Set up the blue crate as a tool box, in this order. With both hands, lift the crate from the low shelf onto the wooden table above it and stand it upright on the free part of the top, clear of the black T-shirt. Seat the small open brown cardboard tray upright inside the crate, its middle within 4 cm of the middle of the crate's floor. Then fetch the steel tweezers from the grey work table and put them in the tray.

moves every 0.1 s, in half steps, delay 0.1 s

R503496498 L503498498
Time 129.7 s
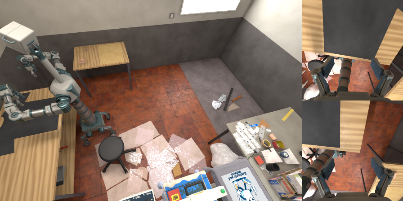C556 R173803537500600499460501592096e215782596 L180807443500600501460499592096e229770382

B497499500
B490498499
L506496501 B480496498
B470494496
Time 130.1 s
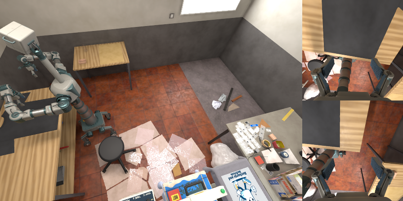C556 R175803538501600500460501592096e216782597 L181808444500600501460499592096e230770383

B461493495
B452491495
B445490494
B440489493
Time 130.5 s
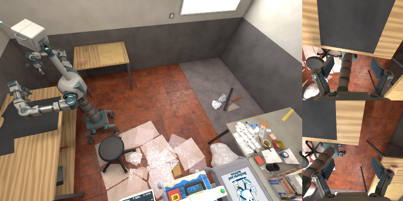C556 R192803550501600499462501592096e232782607 L196807456500600501461499592096e242770394

B436488493
B434488493
B432488492
B433488492
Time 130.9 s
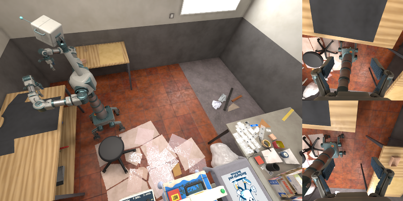C556 R217803569501600499464501593096e258782624 L220807475500600500464500593096e263770410

R503496498 B436488493
B439489493
B444489493
B451491494
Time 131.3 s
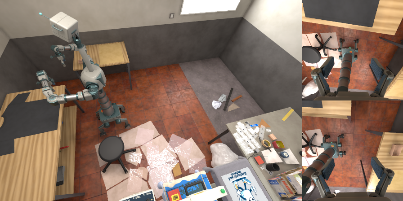C556 R242803586500600499466501594096e284782640 L243807492500600500466500594096e286770426

B460492496
B469494497
B478496497
B488498498
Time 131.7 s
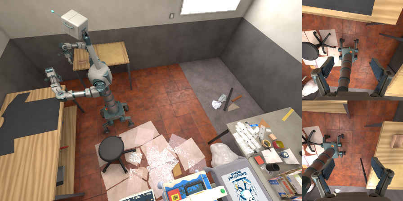C556 R257803596500600499467501594096e301783650 L257807502500600500467500594096e300770437

hold
hold
hold
hold
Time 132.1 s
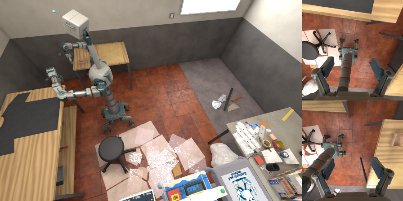C556 R259803597501600499467501594096e304783652 L258808502500600501467499594096e303770438

hold
L508510483499500503500
L507528461499502506500
L510544440497502507500
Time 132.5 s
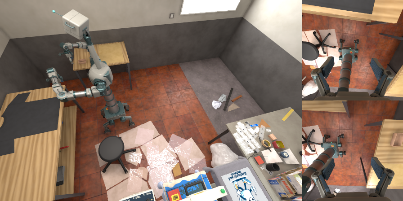C556 R259803597500600499467501594096e305782652 L259809500499600500467499594096e303771437

L515552427497502509500
L517558418497502509500
L517558418497502509500
L515560419497502509500
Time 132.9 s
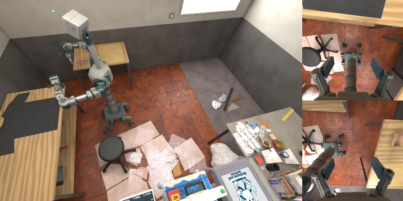C556 R259803597500600499467501594096e305782652 L261822484492600498469499595096e309778423

L515560419497502509500
L516562417497502509500e550530442
L516562417495504511500e552524445
L516560417495504511500
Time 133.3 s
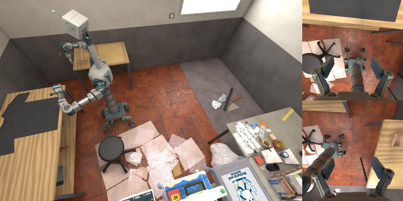C556 R259803597500600499467501594096e305782653 L264836467485599496470499596096e320785408

L515560419497502509500
L515562419498502511500
L517562418498502511500
L516560417497502509500
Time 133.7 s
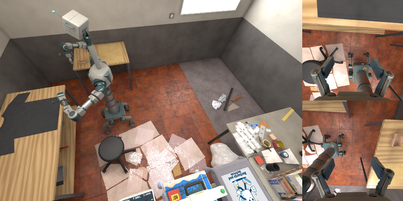C556 R259803597500600499467501594096e305782653 L267850450477597494473499596096e333792397

L516560417495502511500
L515558422495502511500e555518474
L515552429497502509500e549512479
L513540445498502508500e539510486
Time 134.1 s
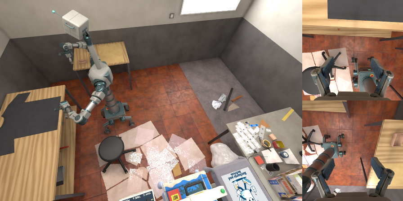C556 R259803597500600499467501594096e305782653 L269863433470595492474500597096e346797390

L510526462
L505512479499500503500
hold
hold
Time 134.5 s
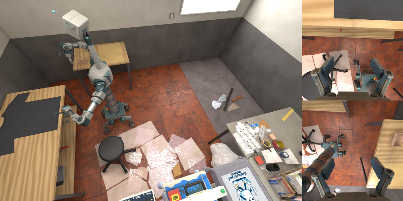C556 R259803597500600499467501594096e305782653 L271868426467594492475500597096e353798388

hold
hold
hold
L504494499
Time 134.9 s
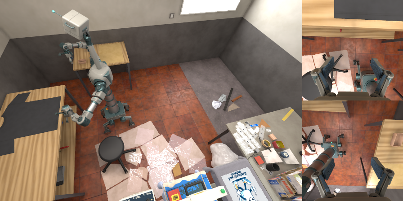C556 R259803597500600499467501594096e305782653 L271868426467594492475500597096e353798388

hold
hold
hold
R503498498
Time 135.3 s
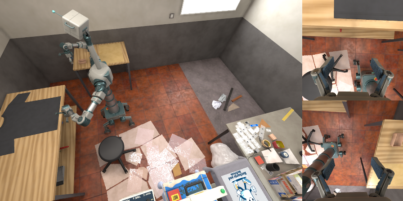C556 R259803597500600499467501594096e305782653 L271868426467594492475500597096e353798387

R502500492497500499500
R501506480493500500500
R500512468487500499500
R500516457483502497500
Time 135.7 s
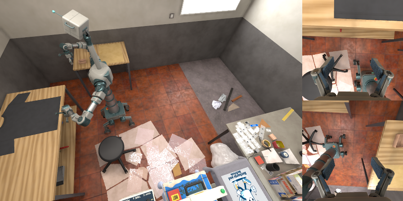C556 R258804594501600496467504594096e305782652 L271868426467594492475500597096e353798387

R498520443477502494500
R498524429471504493500
R500524418467506491500
R505524407462508487500
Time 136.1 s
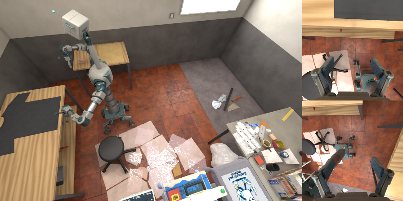C556 R257810581505597478470523593096e302786651 L271868426467594492475500597096e353798387

R508522398457510483500
R511516388452514479500
R514510382449518474500e485548481
R516502378445520469500e485548479
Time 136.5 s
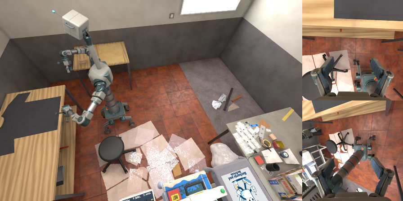C556 R259815558515584448484554582096e297795647 L271868426467594492475500597096e353798387

R514492379442524462500e489554476
R511484381441530453500e491562472
R506476387442534447500e494564470
R497472396441536441500e500570468
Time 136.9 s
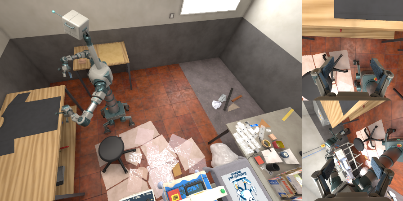C556 R261813533522550416519582554096e294807641 L271868426467594492475500597096e353798387

R486468408441538434500e507574464
R473472422444542425500e513578462
R459480436446544418500e519578460
R445494451448544412500e526582456
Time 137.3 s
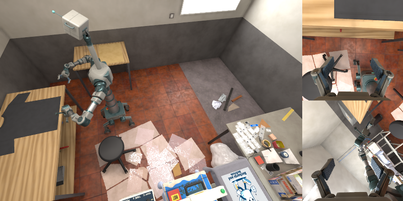C556 R256808514508503400570571507096e295822634 L271868426467594492475500597096e353798387

R429506466446546403500
R415520478446546392500
R401534490439544379500
R397550498429540371500
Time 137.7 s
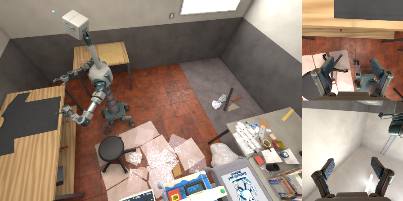C556 R239811508465474410593499464096e300838624 L271868426467594492475500597096e353798387

R402574502422538367500e537580402
R417596503417538368500e534566401
R438606506416540376500e534554404
R457604512419540388500e526540414
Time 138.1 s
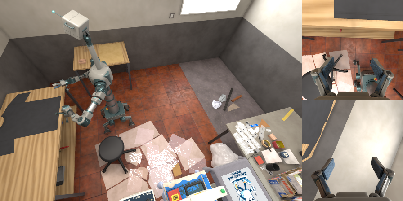C556 R219829508421487440534409475096e308854605 L271868426467594492475500597096e353798387

R472592519424542399500e515526427
R481576525429546413500e503514437
R489560530434550424500e496506447
R497552531439550432500e490502454
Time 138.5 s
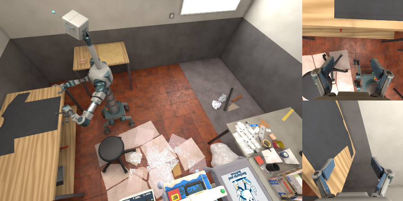C556 R214848512408522467468411531096e312860590 L271868425467594492475500597096e353798387

R508546529444550439500e489500459
R515542526448550446500e490500461
R523538523453550449500e490498463
R527534518458550453500e488496465
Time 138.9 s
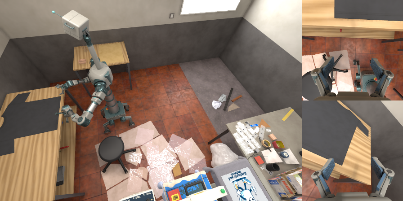C556 R216858517415551486457451576096e311861582 L271868425467594492475500597096e353798387

R531528513465548459500e489496466
R532526512470544463500e491496470
R534520511473540468500e492496474
R533514509479536473500e491496477
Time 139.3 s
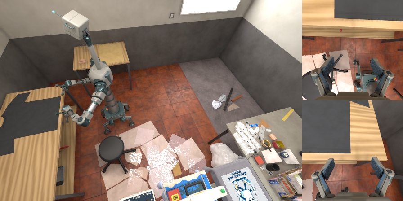C556 R223865520430572497478483596096e310861575 L271868425467594492475500597096e353798387

R531512506483532475500e493496478
R525508505486526480500e492496481
R521506505490522485500e494496485
R518504505492516488500e495498489
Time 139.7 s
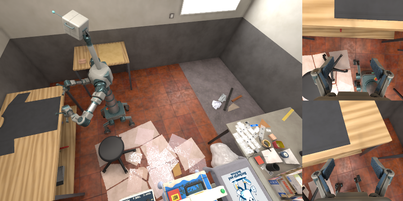C556 R229868521442582502499497600096e309860571 L271868425467594492475500597096e353798387

R512500504494510492500e494496492
R507498503498506494500
hold
R501498502500500500500
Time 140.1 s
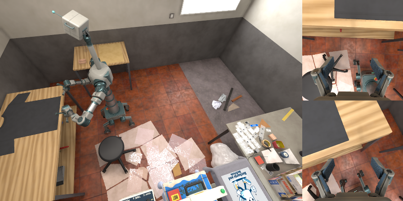C556 R231868521448585503506500600096e308860570 L271868425467594492475500597096e353798387

hold
hold
hold
hold
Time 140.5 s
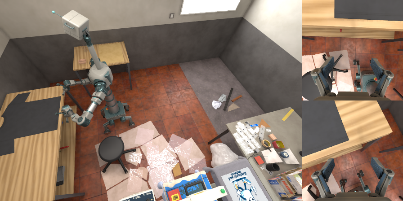C556 R231868521447585503506500600096e308860570 L271868425467594492475500597096e353798387

R502496503
R503494505
hold
hold
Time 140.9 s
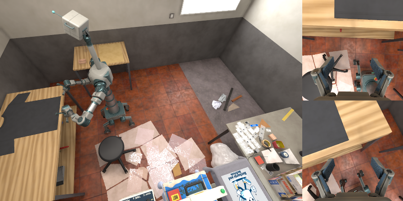C556 R231868521447585503506500600096e308860570 L271868425467594492475500597096e353798387

hold
R499500503 L501498502
R499506503e499508496 L502504503e498514501
R502512503e503516491 L502512503e501530502
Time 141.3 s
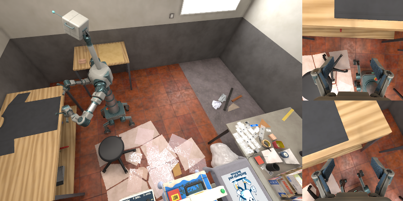C556 R231868521447585503506500600096e309860570 L271868425467594492475500597096e353798387

R502518503e505524489 L501520502e501540502
R501524502e503530491 L501524502e501544502
R501532502e502536492 L502532503e501552502
R501538502e503542491 L502538503e501556502
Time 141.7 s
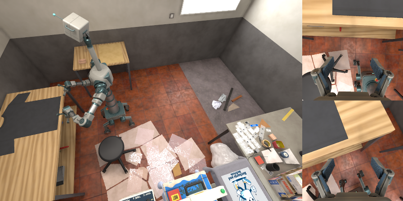C556 R231874521447585503506500600096e310865568 L271874425467594492475500597096e354806388

R501544502e504544492 L501544502e499560503
R502550503e507546493 L501548502e499562503
R502546503e505546494 L502546503e498560501
R501544502e502546492 L502542503500500500500e498556501
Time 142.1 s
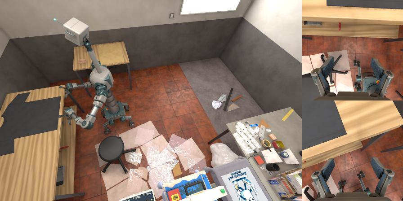C556 R231884521447585503506500600096e311875567 L271884425467594492475500597096e355818388

R501542502500500500500e500544493 L501542502e498556501
R502542503e500544493 L501540502e498554501
R502540503e500544493 L501538502500500500500e497552499
R501540502e498544494 L502540503e497554499
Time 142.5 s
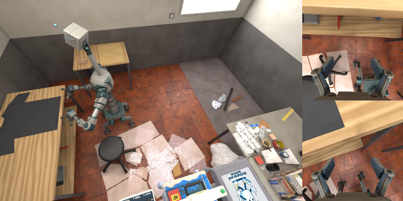C556 R232894521448585503506500600096e312885566 L271894425467594492475500597096e355830387

R501538502e497544492 L502540503e496552501
R501540502e498544494 L501540502e496552501
R501540502e498544494 L501538502e496552498
R501540502500500500500e499544491 L502540503e496554501
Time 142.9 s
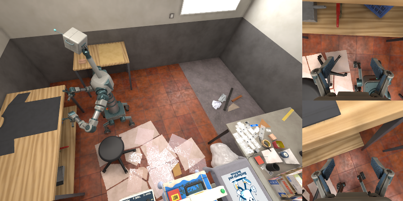C556 R232904521448585503506500600096e313895565 L271903425467594492475500597096e355841387

R501540502e499544491 L501538502500500500500e494552499
R502538503e497544492 L501538502e494552499
R502540503e498546494 L501540502e494554499
R501542502e498546494 L501540502e494554499
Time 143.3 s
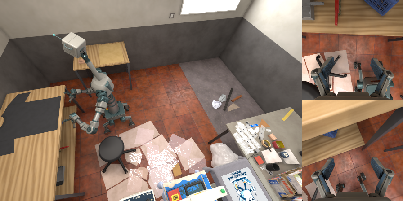C556 R232913521448585503506500600096e313905564 L271912426467594492475500597096e355852386

R501544502e498546494 L501542502e494554499
R501540502e497546492 L501540502e494554499
R501538502500500500500e496546491 L502538503499500498500e494554499
R501540502e497546492 L501538502e494554499
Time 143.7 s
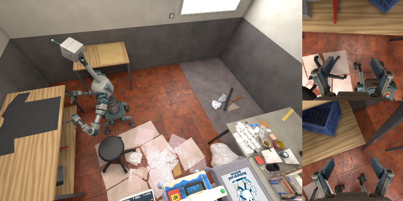C556 R232922521448585503506500600096e313915563 L272922426468594492475500597096e354864386

R502540503e497546492 L501540502e496552498
R502540503e499546491 L503542501e498554497
R501542502500500500500e499546491 L501540502e496554498
R500540500e496544491 L501538502e496552498
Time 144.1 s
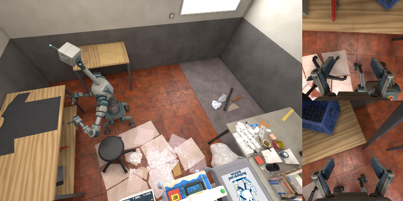C556 R232932522448585504506499600096e314925562 L272932426468594492475500597096e354875385

R501538502e497544492 L499536503e496552498
R502538503e500544493 L501538502e496554498
R501540502e499544491 L501538502e496554498
R501538502e496544491 L501538502e496552498
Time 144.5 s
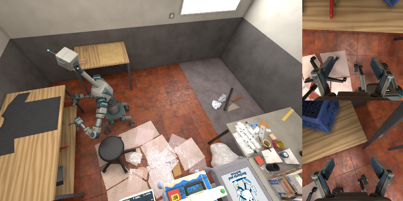C556 R232941522448586504506499600096e314935560 L272940425468594492475500597096e353886384

R501536502e496544491 L501536502e495552496
R501536502e498546489 L501536502500498500500e495552496
R501538502e499546488 L501538502e496556498
R498540501e499546488 L500538500e496556498
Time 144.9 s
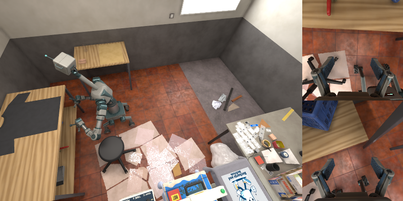C556 R232949522448586504506499600096e314945559 L272949426468594492475500597096e353897383

R498540501e499546488 L500538500e496556498
R501538502e500544490 L498536501e497556499
R501534502e501542487 L499534503e497556499
R500526500e497542485 L499528503499500503500e497552499
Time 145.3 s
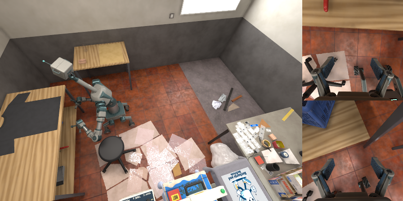C556 R232958522448586504506499600096e314955557 L271958426468594492475500597096e352909383

R500522500e494540485 L500522500e496550498
R498514501499500503500e497530485 L500514500e496540501
R499506503e503516486 L500506500e498528504
Re503504491 L499498503e499516506
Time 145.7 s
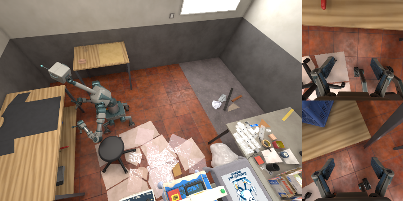C556 R231963521447585503506500600096e314963554 L271962425467594492475500597096e352919382

R501498502
L501498502
hold
hold
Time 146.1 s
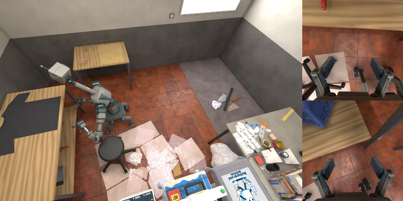C556 R231962521447585503506500600096e315964552 L271962425467594492475500597096e352921383

hold
B505500500
B518499499
B532499498
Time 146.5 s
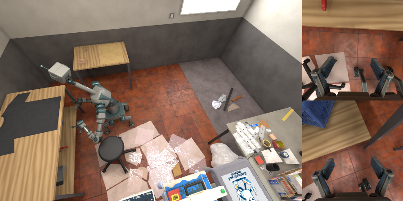C556 R230962521447585503506500600096e314964552 L270962425467594492475500597096e351921383

B545498497
B554498496
B559497497
B560497497
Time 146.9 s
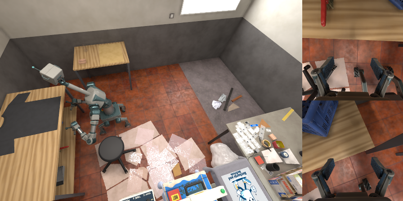C556 R211963516447585504507500600096e297964547 L249962420467594492476500597096e333921377

L501498502 B556498497
B548498497
B537498497
B524499498
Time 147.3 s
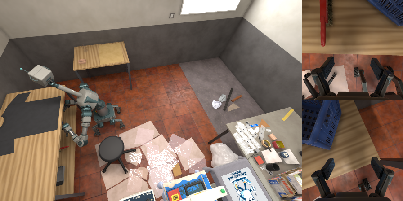C556 R189963511448585504508500600096e275964541 L227963414467594492477500597096e309921371

hold
hold
hold
hold
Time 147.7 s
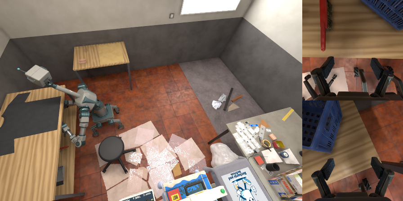C556 R185962510447585504508500600096e269964540 L223962414467594492477500597096e302921369

hold
hold
hold
hold
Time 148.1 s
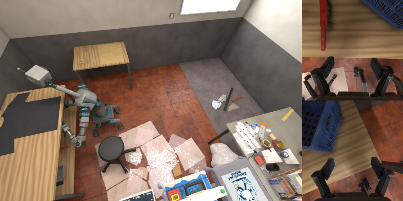C556 R185963510447585504508500600096e269964540 L223963414467594492477500597096e303921369

R482498495499502498500
R459498487499506496500
R437498478498508494500
R423498472497510492500
